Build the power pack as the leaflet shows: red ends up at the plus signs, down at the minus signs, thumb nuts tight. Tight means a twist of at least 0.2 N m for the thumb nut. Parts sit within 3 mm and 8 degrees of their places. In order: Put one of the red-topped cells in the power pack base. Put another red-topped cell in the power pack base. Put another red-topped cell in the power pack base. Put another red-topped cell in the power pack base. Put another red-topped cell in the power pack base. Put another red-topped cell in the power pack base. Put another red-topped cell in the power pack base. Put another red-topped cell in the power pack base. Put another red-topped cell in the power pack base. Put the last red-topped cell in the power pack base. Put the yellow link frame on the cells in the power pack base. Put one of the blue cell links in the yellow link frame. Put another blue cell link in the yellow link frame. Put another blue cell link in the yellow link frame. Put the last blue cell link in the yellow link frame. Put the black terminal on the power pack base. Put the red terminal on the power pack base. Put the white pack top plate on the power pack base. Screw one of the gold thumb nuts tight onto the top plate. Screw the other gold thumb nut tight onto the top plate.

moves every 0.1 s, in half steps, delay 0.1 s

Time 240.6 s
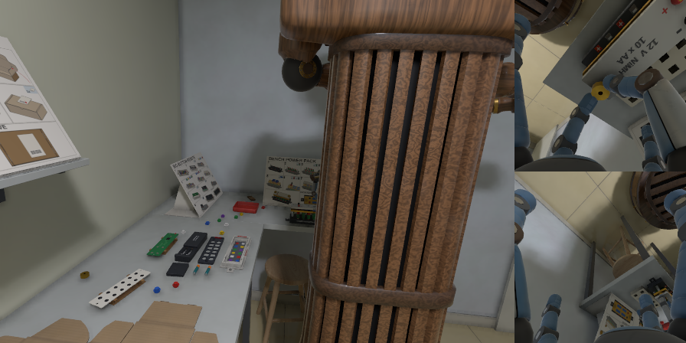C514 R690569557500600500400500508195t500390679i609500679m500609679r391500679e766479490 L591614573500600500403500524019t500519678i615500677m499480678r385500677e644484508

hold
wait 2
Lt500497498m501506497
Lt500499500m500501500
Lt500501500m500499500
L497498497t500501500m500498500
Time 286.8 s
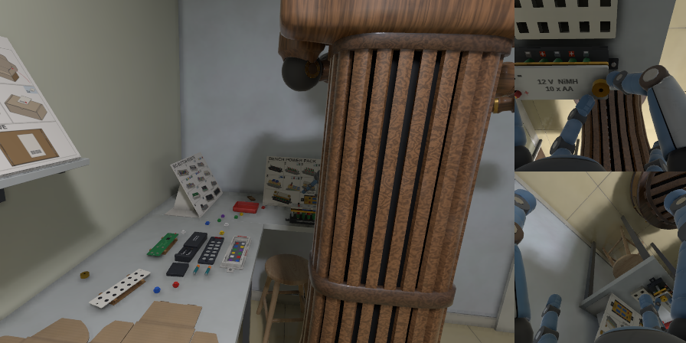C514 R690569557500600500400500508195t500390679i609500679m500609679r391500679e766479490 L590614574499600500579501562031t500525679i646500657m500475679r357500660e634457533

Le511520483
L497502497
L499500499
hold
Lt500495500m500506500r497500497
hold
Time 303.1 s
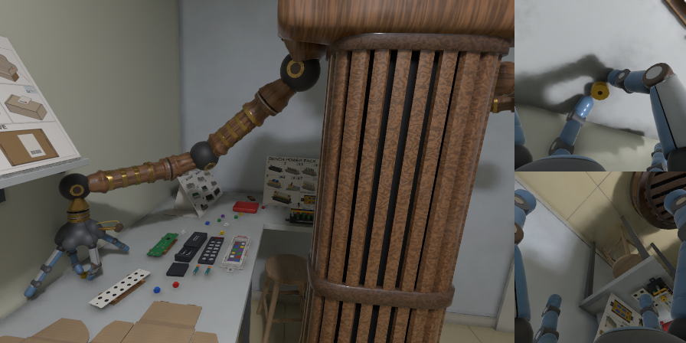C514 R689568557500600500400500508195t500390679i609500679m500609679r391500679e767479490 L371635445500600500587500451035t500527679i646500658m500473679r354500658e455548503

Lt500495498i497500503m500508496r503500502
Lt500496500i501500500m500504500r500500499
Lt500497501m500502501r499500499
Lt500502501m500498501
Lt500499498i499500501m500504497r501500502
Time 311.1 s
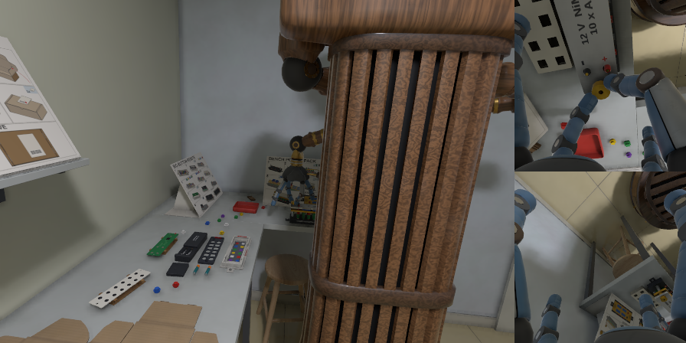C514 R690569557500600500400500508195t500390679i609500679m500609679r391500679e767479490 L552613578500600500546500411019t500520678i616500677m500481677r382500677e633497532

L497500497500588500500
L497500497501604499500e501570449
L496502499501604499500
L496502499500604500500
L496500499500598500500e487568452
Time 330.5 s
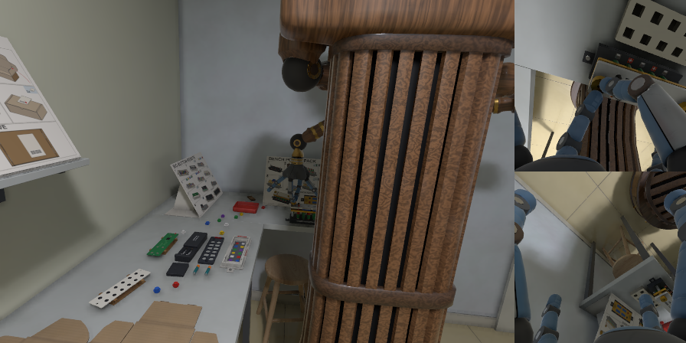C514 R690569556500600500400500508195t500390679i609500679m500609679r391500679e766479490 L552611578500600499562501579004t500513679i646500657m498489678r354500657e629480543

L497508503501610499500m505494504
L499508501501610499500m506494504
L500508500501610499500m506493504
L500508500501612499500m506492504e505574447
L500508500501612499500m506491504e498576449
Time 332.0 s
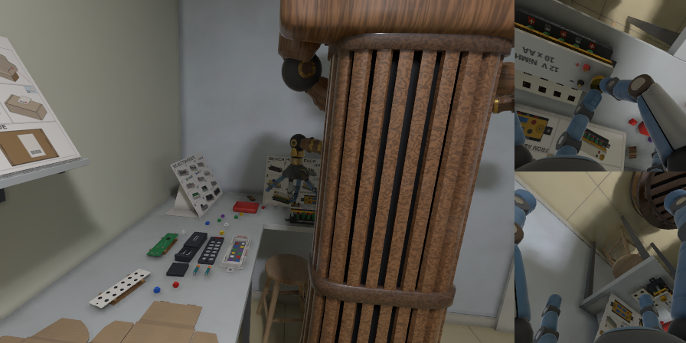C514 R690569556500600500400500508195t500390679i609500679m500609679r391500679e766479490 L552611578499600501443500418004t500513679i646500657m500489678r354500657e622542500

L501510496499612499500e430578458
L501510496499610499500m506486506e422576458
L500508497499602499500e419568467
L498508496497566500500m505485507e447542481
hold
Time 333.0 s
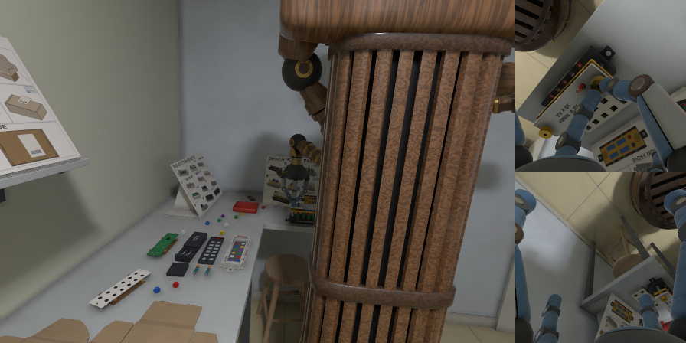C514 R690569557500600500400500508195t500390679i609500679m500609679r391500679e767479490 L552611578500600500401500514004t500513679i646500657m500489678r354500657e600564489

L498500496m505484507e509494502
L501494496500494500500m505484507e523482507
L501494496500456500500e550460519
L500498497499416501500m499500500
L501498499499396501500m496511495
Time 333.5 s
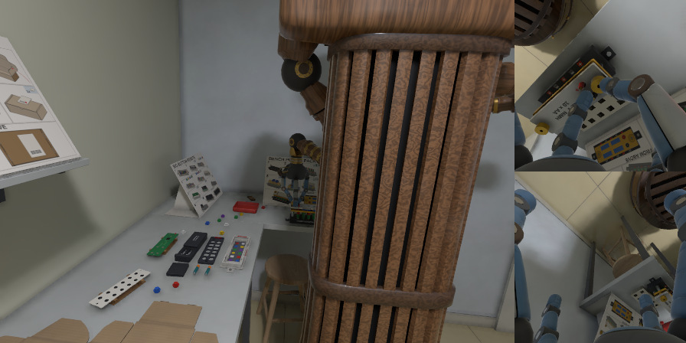C514 R690568557500600500400500508195t500390679i609500679m500609679r391500679e766479490 L552610578500600500400500500019t500513679i646500657m505474685r354500657e606560492

L501498499500392500500m496512495e571418541
L499498499500394500500m497508496
L497498497499394501500
L497500497499392501500e551418544
L499500499500392503500
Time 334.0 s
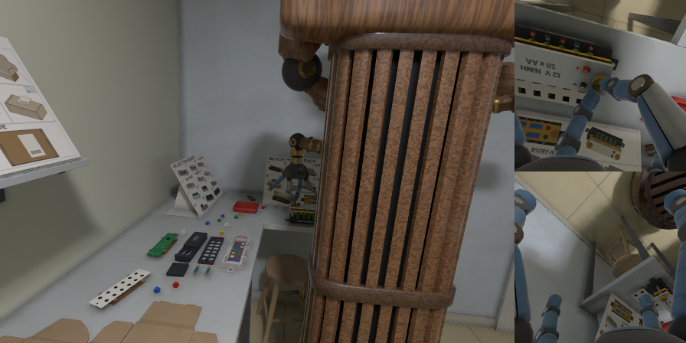C514 R690568557500600500400500508195t500390679i609500679m500609679r391500679e766479490 L552610578501600500447500415007t500513679i646500657m500486679r354500657e623539504

L499498499500394503500
L499498499500394500500e529420548
L497498497500394500500
L499498499500394500500
L499500499499392501500
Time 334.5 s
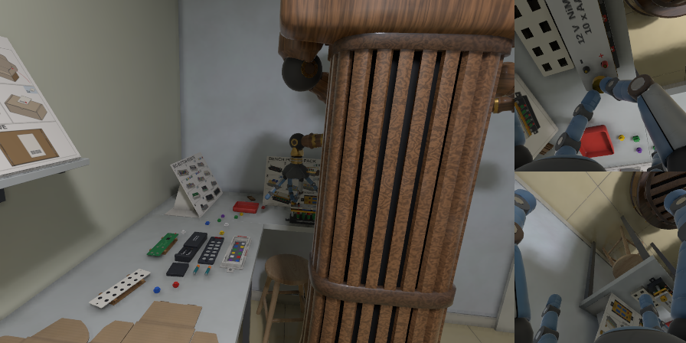C514 R690568557500600500400500508195t500390679i609500679m500609679r391500679e766479490 L552610578501600500546500411007t500513679i646500657m500487679r354500657e632517517

L497500497499392501500e508422551
L499498499501394501500
L499498499501394501500
L500498497500394500500
L499498499500392500500
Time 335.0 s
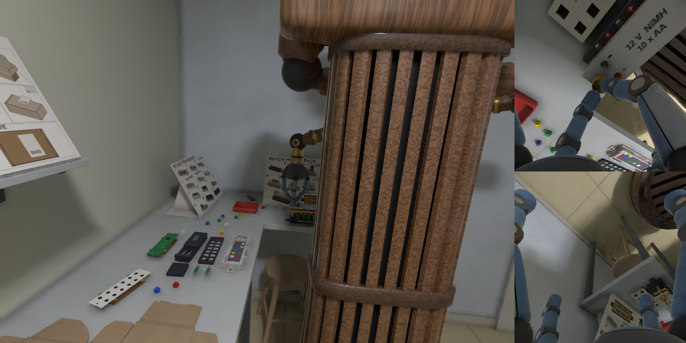C514 R690568557500600500400500508195t500390679i609500679m500609679r391500679e767479490 L552611578500600500600500493007t500513679i646500657m500487679r354500657e633497531

L499498499500392500500e484428550
L499500499500394500500
L497500497500394500500
L497498497500394500500
L499498499500394500500
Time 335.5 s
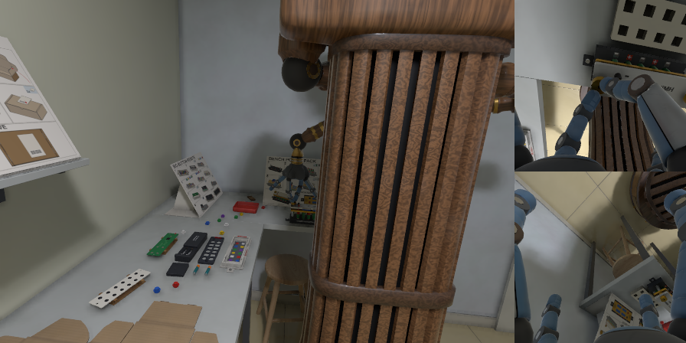C514 R690569557500600500400500508195t500390679i609500679m500609679r391500679e767479490 L552611578500600501557499582007t500513679i646500657m500487679r354500657e628478545

L499498499500392500500e457434553
L499500499499392499500
L499498499499394499500
L499498499499394501500
L497500497499400501500
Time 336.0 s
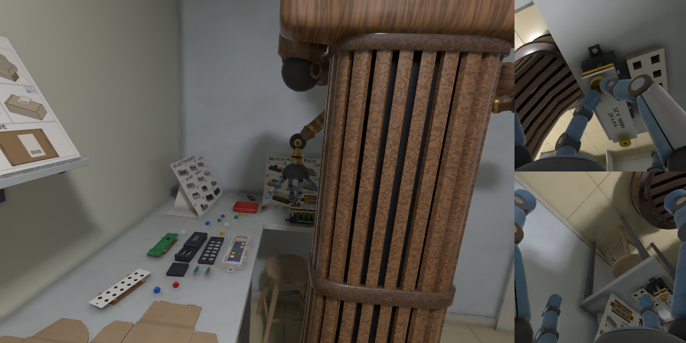C514 R690569557500600500400500508195t500390679i609500679m500609679r391500679e767479490 L552611578500600500459500591007t500513679i646500657m500487679r354500657e616462558

L497506497500440500500
L498512496500488500500
L499510499500544500500
L497508500500588500500
L497508500500608500500m501498502
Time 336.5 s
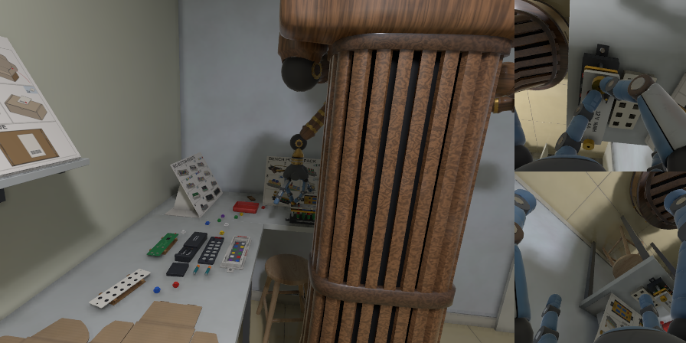C514 R690568556500600500400500508195t500390679i609500679m500609679r391500679e767479489 L552611578500600500431500572005t500513679i646500657m499489677r354500657e612458562

L496508499500610500500
L496508499500610500500m502497503
L496508499503612500500
L497508500503612500500m503496503e539568446
L497510500501610499500m503495503
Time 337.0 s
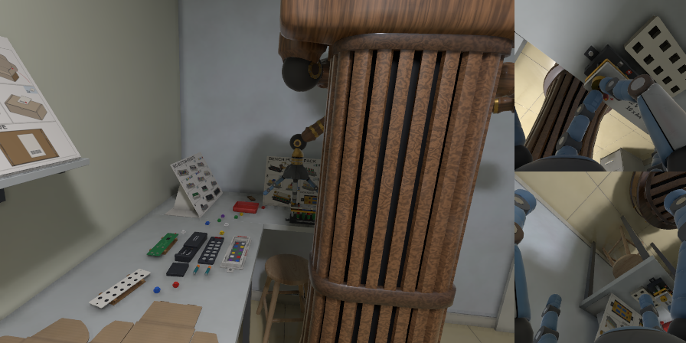C514 R690569556500600500400500508195t500390679i609500679m500609679r391500679e767479490 L552611578500600499525501597003t500513679i646500657m498490678r354500657e625474549

L499510501501610499500
L499510501501610499500m504494504
L499510501501610499500m504494504
L499510501501612499500m505493504
L500510500501612499500e509576446
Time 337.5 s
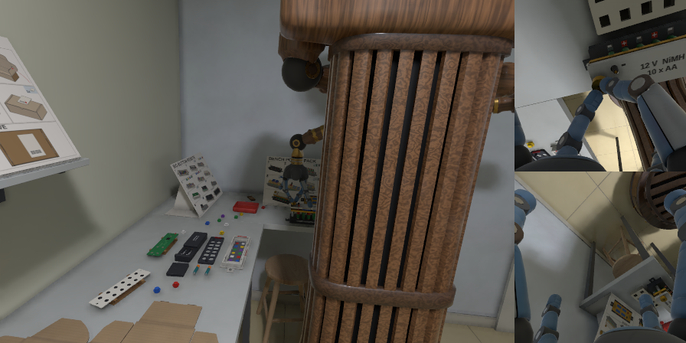C514 R690568556500600500400500508195t500390679i609500679m500609679r391500679e766479490 L552611578499600499596501529003t500513679i646500657m498490678r354500657e632492535

L500510500501610499500m505492505
L500510500500610497500m506491505
L501510501500610497500m506490505
L503510500500610497500t500499500
L501510499500612497500m506489505e481580447
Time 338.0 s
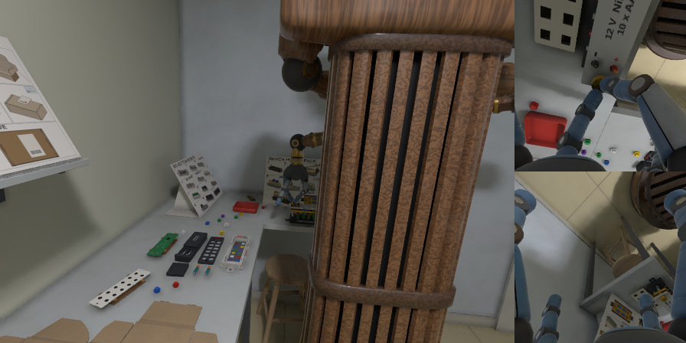C514 R690568556500600500400500508195t500390679i609500679m500609679r391500679e766479490 L551611578499600500574501433003t500513679i646500657m499490678r354500657e633512520

L501510499499612499500e475578450
L501510499499610499500m506488506
L501510499499610499500
L503510497499612499500
L503510497497612497500m506487506
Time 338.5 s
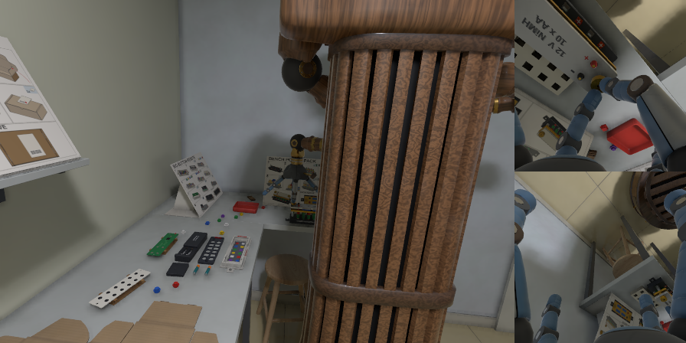C514 R690569557500600500400500508195t500390679i609500679m500609679r391500679e766479490 L551611578499600501481500402003t500512679i646500657m500489678r354500657e626534506

L501510496497610497500e443580459
L500510497499610499500m506486506e437576459
L501510496499610499500e427578458
L501510496499612499500e419576461
L500510494497604500500m505485507e419568467
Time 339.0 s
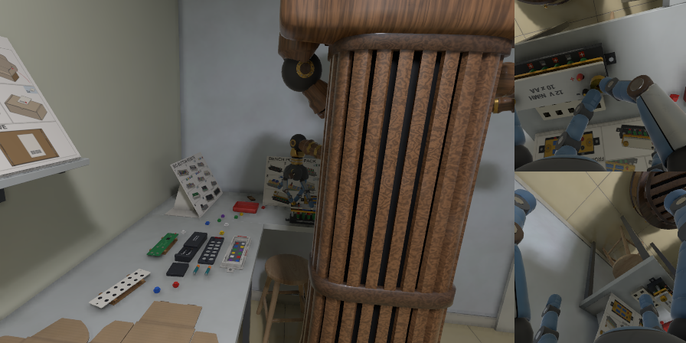C514 R690568557500600500400500508195t500390679i609500679m500609679r391500679e767479490 L552611579499600501406500466004t500512679i646500657m500489678r354500657e610556493

L500510494497564500500
L498510496499524499500
hold
Lm506485507
Lm505484507
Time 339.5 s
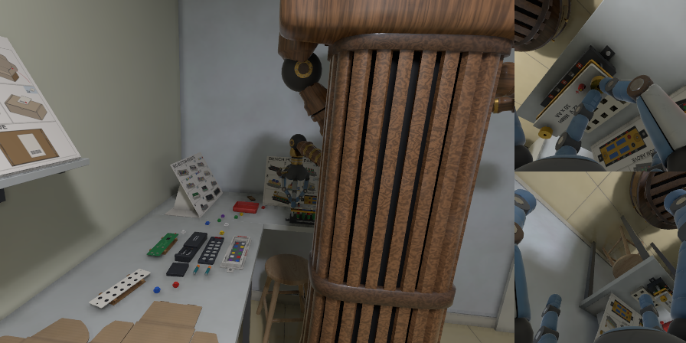C514 R690568556500600500400500508195t500390679i609500679m500609679r391500679e767479490 L552611578500600501401500514004t500512679i646500657m500488678r354500657e599565489

L498502496e509494502
L498496496499494501500e522482509
L501496496500456500500m505485507e549460518
L503498497500416500500
L503498497500398500500m497507497e577424538
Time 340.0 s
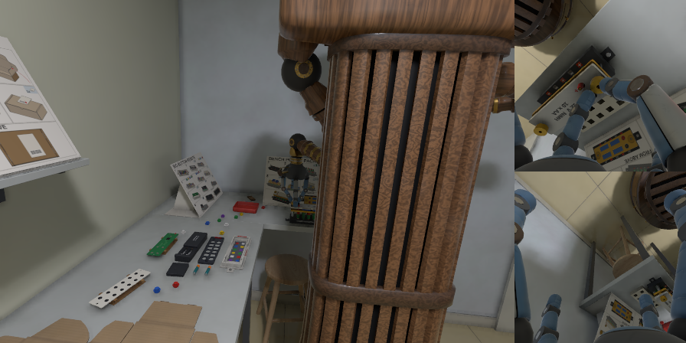C514 R689568557500600500400500508195t500390679i609500679m500609679r391500679e767479490 L552611578500600500400500499017t500512679i646500657m504476684r354500657e605560491

L500498497499394501500m495513494
L499498499499392501500m496512495
L497500497500392500500m498506497e557420544
L499498499500394500500
L499498499499394501500
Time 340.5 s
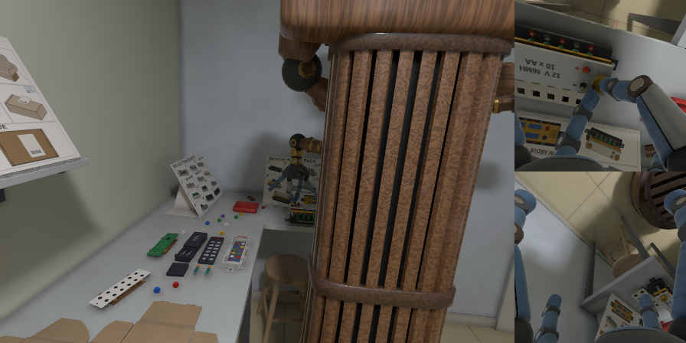C514 R690568557500600500400500508195t500390679i609500679m500609679r391500679e766479490 L552611578501600500448501415007t500512679i646500657m500486680r354500657e623539503

L499498499499394501500e537418548
L499500499500392503500
L499500499500392503500
L499498499500394500500
L497498497500394500500e512422552
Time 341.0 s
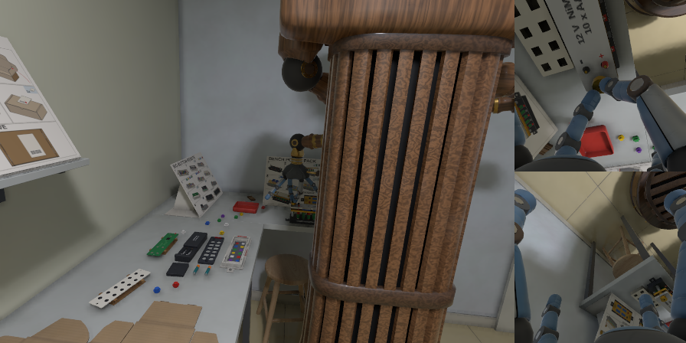C514 R690569557500600500400500508195t500390679i609500679m500609679r391500679e767479490 L552611578500600500546500411006t500512679i646500657m500487679r354500657e632518517

L497500497500394500500
L499498499500394500500
L499498499499392501500
L500498497499392501500e494426548
L499500499501394501500
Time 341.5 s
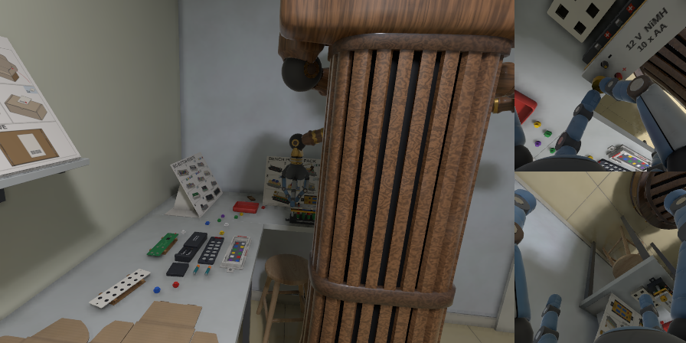C514 R690568557500600500400500508195t500390679i609500679m500609679r391500679e767479490 L552611578500600500600500493006t500512679i646500657m500487679r354500657e633497531

L499500499501394501500
L497498497500394500500e481428550
L499498499500392500500
L499498499500392500500
L499498499500394500500
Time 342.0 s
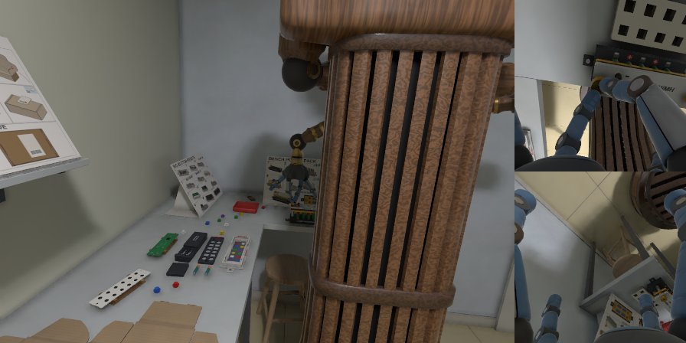C514 R690569556500600500400500508195t500390679i609500679m500609679r391500679e767479490 L552611578500600500557500582005t500512679i646500657m500487679r354500657e628478545

L497500497500394500500
L497500497500394500500
L499498499499394499500
L499498499499392499500e443438553
L499500499500400500500
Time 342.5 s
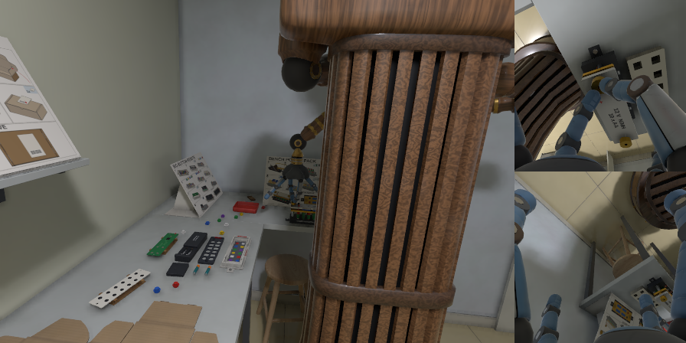C514 R690568556500600500400500508195t500390679i609500679m500609679r391500679e767479490 L552611578500600500460500591005t500512679i646500657m500487679r354500657e617463558

L499506499500440500500
L499512499500488500500
L499512499499544501500m499499501
L496510499499588501500
L497510500500608500500
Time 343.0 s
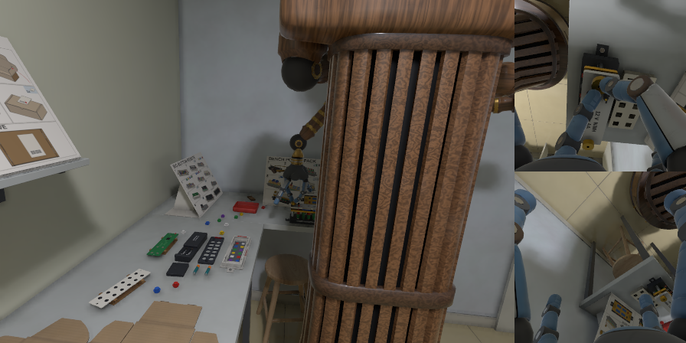C514 R690568556500600500400500508195t500390679i609500679m500609679r391500679e767479489 L552612578500600500431500572004t500513679i646500657m500489677r354500657e612458562

L497510500500612500500t500500499m500497502
L497510500501612499500
L497510500501610499500m500496503
L497510500503610500500m501496503e537568447
L500510500503612500500
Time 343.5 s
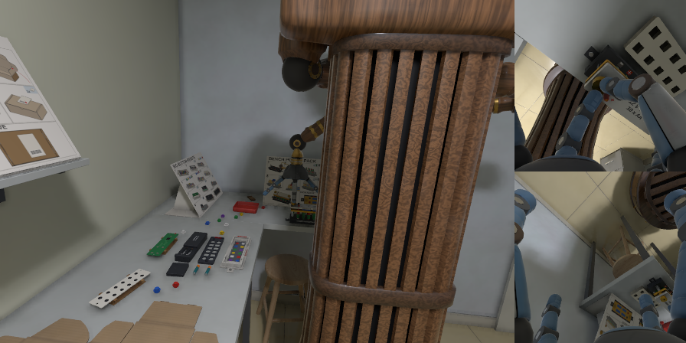C514 R690569556500600500400500508195t500390679i609500679m500609679r391500679e766479490 L552612578500600499525501597004t500513679i646500657m499489677r354500657e625474549

L500510500501612499500m502495504
L500510500501610499500t500499500m502494504
L500510500501610499500
L500510500501610499500m502493504
L500510500501612499500m502492505e506580446
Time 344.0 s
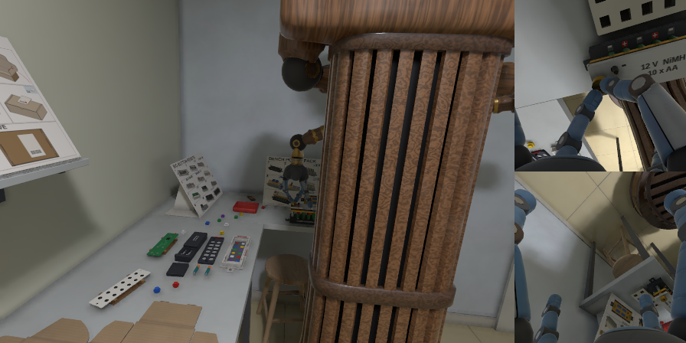C514 R690568556500600500400500508195t500390679i609500679m500609679r391500679e766479490 L552612578499600500596501529004t500513679i646500657m499490678r354500657e632493535

L500512500500612497500e501580449
L500512500500610497500m503491505e496580448
L501512499500610497500e492580447
L501512499499612499500m503490505e486582447
L501512499499612499500m503489505
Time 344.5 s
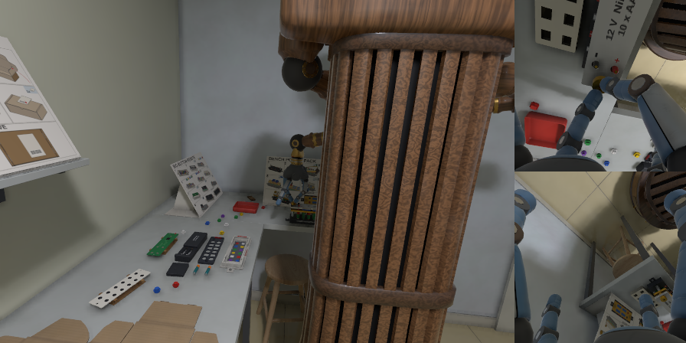C514 R690568556500600500400500508195t500390679i609500679m500609679r391500679e766479490 L552612578499600500574501433004t500513679i646500657m499490678r354500657e633513520

L500512497499610499500t500498499
L500512497499610499500m504488506
L500512497499612499500
L500512497499612499500m504487506e454582452
L500512497499610499500
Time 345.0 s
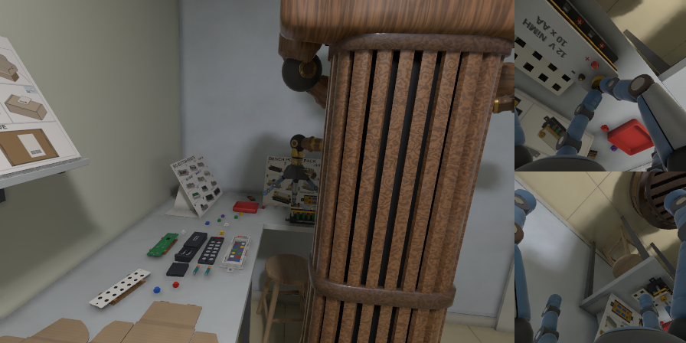C514 R690568556500600500400500508195t500390679i609500679m500609679r391500679e766479490 L552612578499600501481501402004t500513679i646500657m500490678r354500657e626535505

L500512497499610499500m503486507
L500512497497612500500
L500512497497612500500m503486507e426576459
L498512496497610500500m503485507
L498512496497602500500
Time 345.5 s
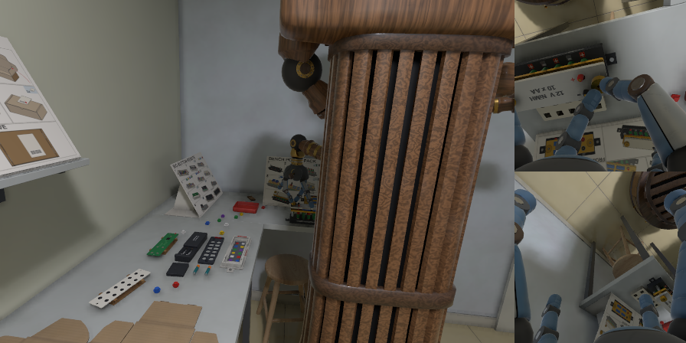C514 R690568556500600500400500508195t500390679i609500679m500609679r391500679e766479490 L552612578499600501406500466004t500513679i646500657m500489678r354500657e610556493

L498512496499566499500
L498512496499526499500m503484507
Lt500501500
hold
L498510496m503484508
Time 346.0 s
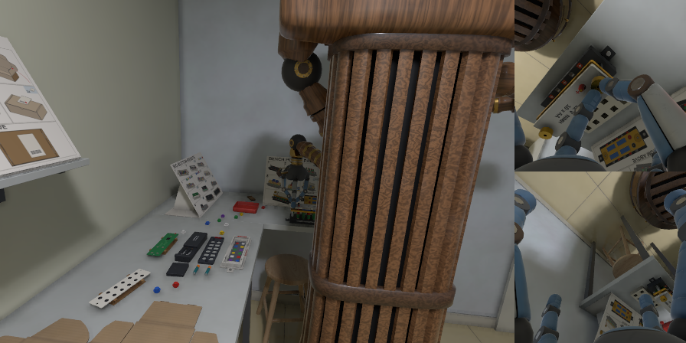C514 R690568556500600500400500508195t500390679i609500679m500609679r391500679e767479490 L552612578500600501401500514004t500512678i646500657m500488678r354500657e598566488

L498504496e513492504
L498496496499494501500m503483508e527480509
L503498497499456501500e552460518
L503500497500416500500m502486506
L501500499500398500500m498505497
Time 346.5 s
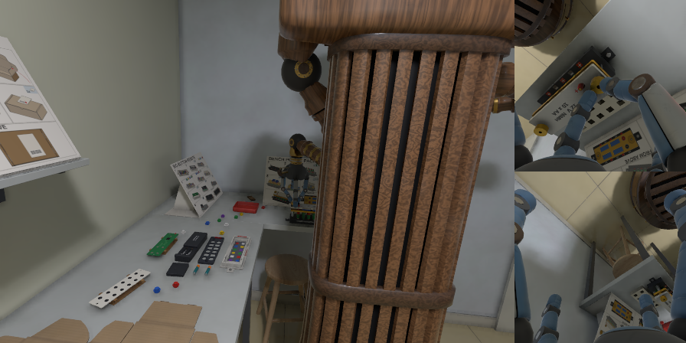C514 R689568557500600500400500508195t500390679i609500679m500609679r391500679e766479490 L552611578500600500400500499017t500513678i646500657m502477684r354500657e604561491

L500498497499394501500m497512494e574420541
L499498499499394501500m496513494
L497498497500394503500m499507497
L497500497500394503500e553418543
L500500497500394500500
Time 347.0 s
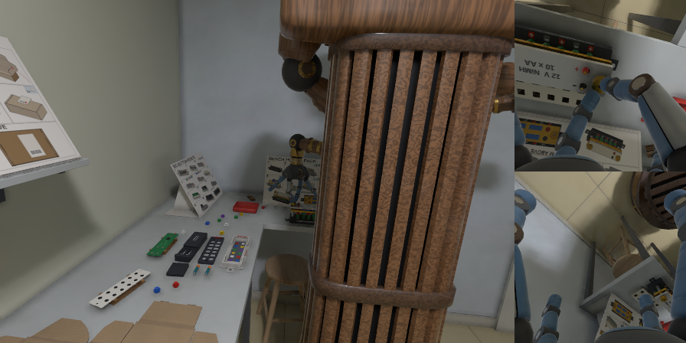C514 R690568557500600500400500508195t500390679i609500679m500609679r391500679e767479490 L552611578500600500447500415007t500513679i646500657m500486679r354500657e622541502

L499498499500394500500
L499498499499394501500
L499498499499394501500
L499500499501394501500e521420549
L497500497501394501500
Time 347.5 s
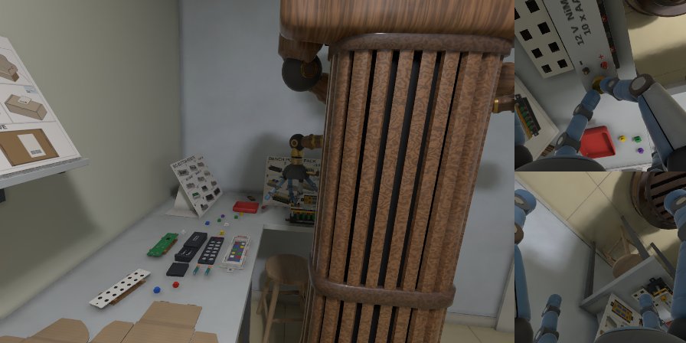C514 R690568557500600500400500508195t500390679i609500679m500609679r391500679e767479490 L552611578500600500544500410007t500513679i646500657m500487679r354500657e632519516

L497498497499396501500
L499498499500396500500
L499500499500394500500
L497500497500394500500e494426551
L499498499500394500500
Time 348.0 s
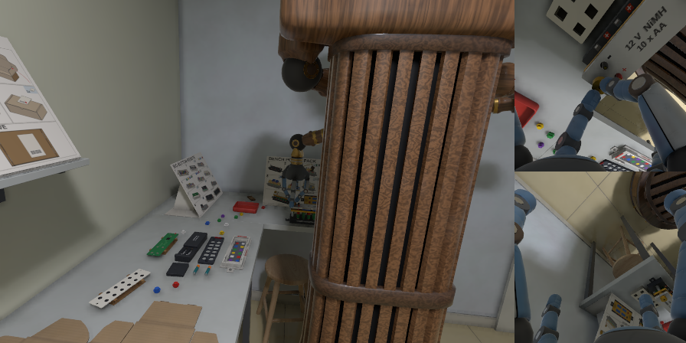C514 R690568557500600500400500508195t500390679i609500679m500609679r391500679e767479490 L552611578500600500600500490006t500513679i646500657m500488679r354500657e633499530

L500498497500394500500
L500500497500394500500
L499500499499394501500
L499500499499394501500
L499500499500394500500e467432551
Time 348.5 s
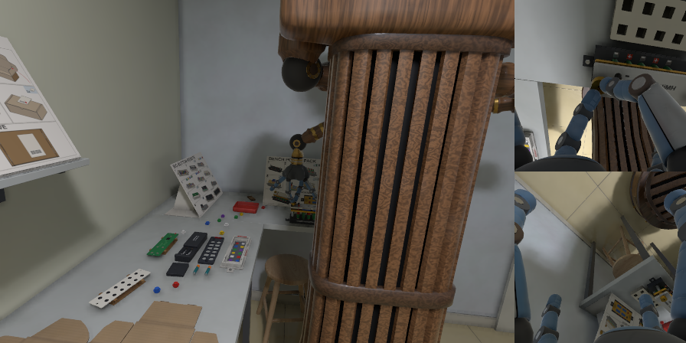C514 R690568557500600500400500508195t500390679i609500679m500609679r391500679e767479490 L552611578500600500560500580006t500513679i646500657m501488678r354500657e629480544

L499498499500394500500
L499498499500394500500
L499500499500394500500
L497500497500394500500
L499500499500402500500
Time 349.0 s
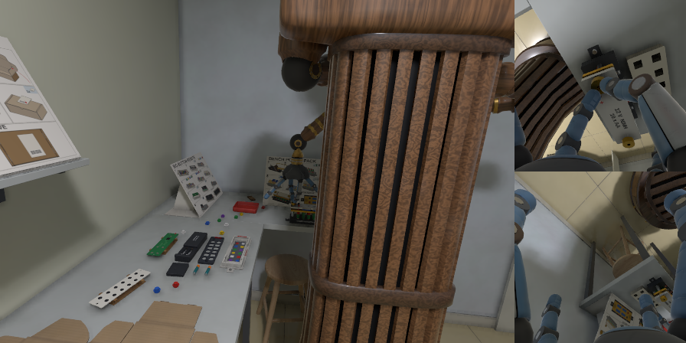C514 R690569557500600500400500508195t500390679i609500679m500609679r391500679e767479490 L552611578500600500463500593005t500513679i646500657m501488678r354500657e618463557

L499506499500440500500e462470533
L499512499500488500500
L497512500500544500500m498497502
L496512502500588500500
L497512500500606500500t500498499i499500501m500499500r501500501
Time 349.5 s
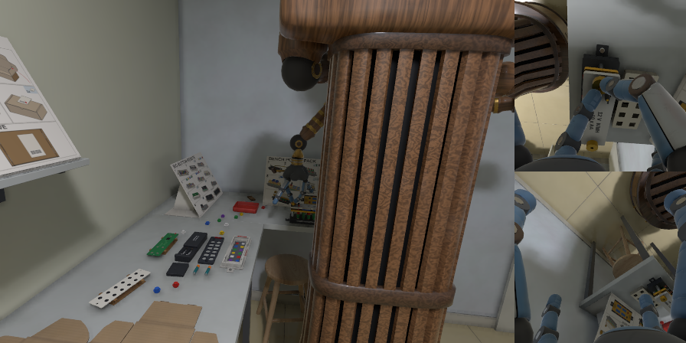C514 R690568556500600500400500508195t500390679i609500679m500609679r391500679e767479490 L552612578500600500435500576004t500513679i646500657m500490677r354500657e612458562

L497510500500610500500t500495498i495500505m500504498r505500504
L497510500501610499500t500492496i493500506m500508495r507500506e545566451
L499510499501610499500i492500506r508500506
L500508494500610500500t500496497i492500506r508500506
L500506492500610500500i492500506r508500506
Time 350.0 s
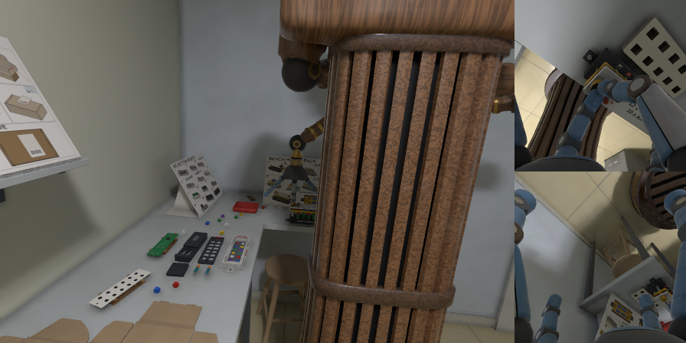C514 R690569557500600500400500508195t500390679i609500679m500609679r391500679e767479490 L552612579500600500528500596000t500509676i639500663m500493675r360500663e625474550

L500506492500610500500i492500505r508500505
L498506493500610500500t500496498i492500505r508500505
L497508494499610501500i492500505r508500505e516572447
L494508495499610501500i492500505r508500505
L494508495500610500500i491500505r509500505
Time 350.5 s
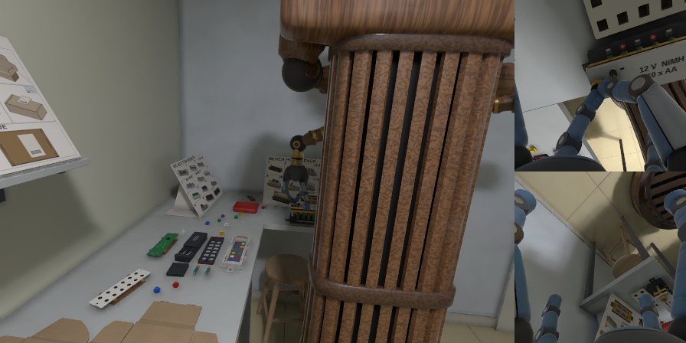C514 R690568556500600500400500508195t500390679i609500679m500609679r391500679e767479490 L553613579500600501597500526000t500509676i627500671m499494674r373500671e632493535

L494508495500610500500i494500503r507500504
L493508496499610501500i496500502r505500502
L493508496499610501500i497500501r503500501e492580447
L493508499499610501500i497500501r502500501e486580447
L493508499501610501500r502500501e479582446
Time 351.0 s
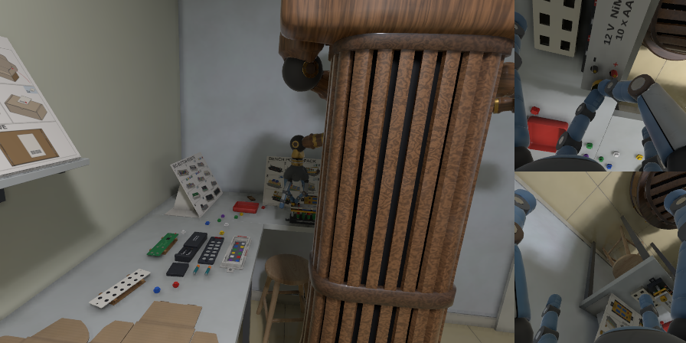C514 R690568556500600500400500508195t500390679i609500679m500609679r391500679e767479490 L553613578500600500573500431000t500510676i618500676m499494674r383500677e633513520

L493508499501610501500i499500500
L493508502501610501500r501500500
L494508503501610501500
L494508503501610499500
L496508504501610499500e448582450
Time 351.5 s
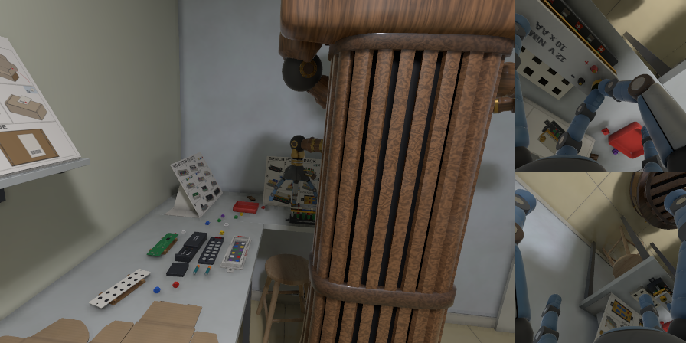C514 R690568556500600500400500508195t500390679i609500679m500609679r391500679e766479490 L552613577500600499480499402000t500510677i616500677m499494674r385500677e626535505

L496508504503610500500e443578450
L499508504503612500500e434580450
L499508504501612499500e426580454
L500508503500610497500e418576460
L502508504501604496500e418566465
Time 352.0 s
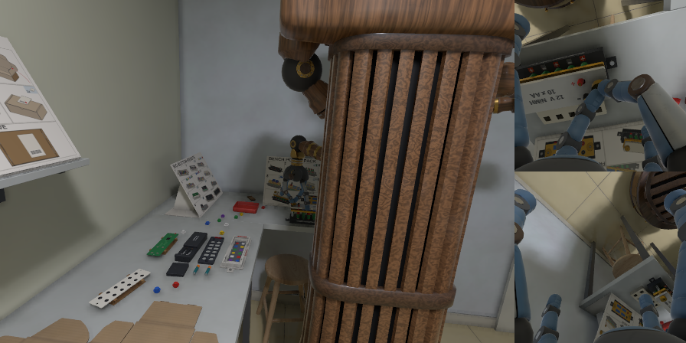C514 R690568556500600500400500508195t500390679i609500679m500609679r391500679e766479490 L552613577499600499406499466000t500510676i616500677m499494674r385500677e609557493

L502508504503568497500e448540480
Le483514492
Lm500504498
hold
L506506503500504497500r499500500
